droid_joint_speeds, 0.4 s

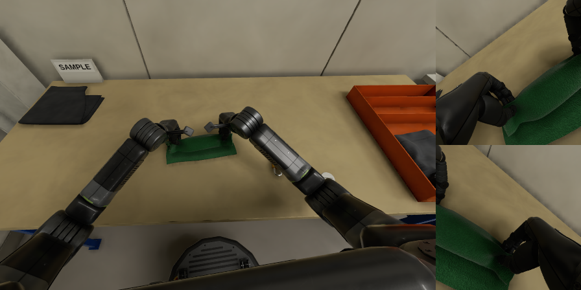R joints 32 21 -38 101 15 -74 38, 529 -96 37, 8 10 -99, 99 8 9, 7, tips 17 27 125, 23 48 125, 4 50 127, -13 48 122, -28 49 110. L joints 34 22 -43 102 15 -75 43, 521 85 36, 8 -10 -99, -99 8 -9, 6, tips 17 -38 123, 21 -58 126, 4 -59 125, -13 -54 122, -28 -55 109. Torso joints 305. Base. Head -8 52. Camera 81 -10 586, 58 -9 -81, -14 -99 0

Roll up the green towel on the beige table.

[-0.31, 0.08, -0.02, 0.28, -0.59, 0.45, 0.19, 1.00, 0.000, 0.000, 0.000, 0.000, 0.000, 0.000, 0.000, 0.000, 0.000, 0.000, 0.000, 0.000, 0.000, 0.000, 0.000, -0.29, 0.09, -0.04, 0.26, -0.65, 0.40, 0.21, 1.00, 0.000, 0.000, 0.000, 0.000, 0.000, 0.000, 0.000, 0.000, 0.000, -0.001, 0.003, -0.001, 0.000, 0.000, 0.000, 0.000, 0.000, 0.000, 0.000, 0.00, 0.00]
